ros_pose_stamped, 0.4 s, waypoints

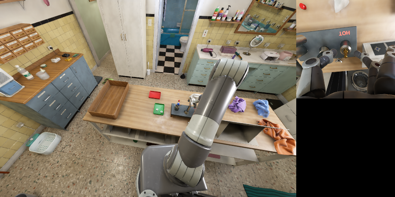R 512 -370 143, -1 1 -100, -41 -91 0, 51, tips 0 -38 176, 30 123 159, 0 36 178, -30 123 159. Base. Camera 17 151 925, 63 -4 -77, -7 -100 0
pose: {position: {x: 0.5121, y: -0.3700, z: 0.1431}, orientation: {x: -0.978, y: 0.208, z: 0.006, w: 0.001}}
gripper: {position: 0.0514}
thumb: {thumb_x: 0.0000, thumb_y: -0.0385, thumb_z: 0.1759}
index: {index_x: 0.0303, index_y: 0.1227, index_z: 0.1588}
middle: {middle_x: 0.0000, middle_y: 0.0363, middle_z: 0.1780}
ring: {ring_x: -0.0303, ring_y: 0.1227, ring_z: 0.1588}
base: {forward: 0.0000, left: 0.0000, turn_left: 0.000}

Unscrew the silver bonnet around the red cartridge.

pose: {position: {x: 0.5121, y: -0.3700, z: 0.1151}, orientation: {x: -0.978, y: 0.208, z: 0.000, w: -0.001}}
gripper: {position: 0.0518}
thumb: {thumb_x: 0.0000, thumb_y: -0.0385, thumb_z: 0.1762}
index: {index_x: 0.0303, index_y: 0.1252, index_z: 0.1564}
middle: {middle_x: 0.0000, middle_y: 0.0368, middle_z: 0.1779}
ring: {ring_x: -0.0303, ring_y: 0.1252, ring_z: 0.1564}
base: {forward: 0.0002, left: 0.0000, turn_left: 0.001}
